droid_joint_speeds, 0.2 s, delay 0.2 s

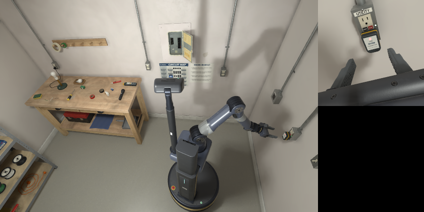R joints 54 47 99 27 -38 -17, 372 -528 1040, 31 -89 -35, -94 -33 1, 69. Torso joints 588. Base. Camera -655 -208 2306, 54 40 -74, 47 -87 -13

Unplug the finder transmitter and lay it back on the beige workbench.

[0.03, 0.10, -0.16, -0.01, 0.07, -0.01, 0.38, 0.000, 0.000, 0.000, 0.00]
